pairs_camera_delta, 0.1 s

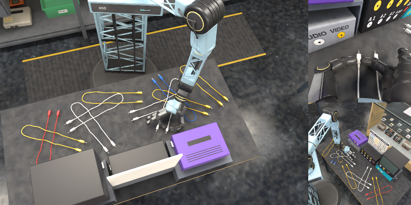R 71 145 1437, -37 88 28, -93 -37 -7, 6, tips 0 -18 156, 30 112 167, 0 12 159, -30 117 163. Base. Camera 1374, 6 -41 -91

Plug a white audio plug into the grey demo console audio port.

position x=+1 y=-4 z=-13 rotation rx=-0.9 ry=+0.3 rz=-0.5 grip=-6 thumb thumb_x=+0 thumb_y=+20 thumb_z=-12 index index_x=+0 index_y=-8 index_z=+5 middle middle_x=+0 middle_y=-31 middle_z=-24 ring ring_x=+0 ring_y=-9 ring_z=+6
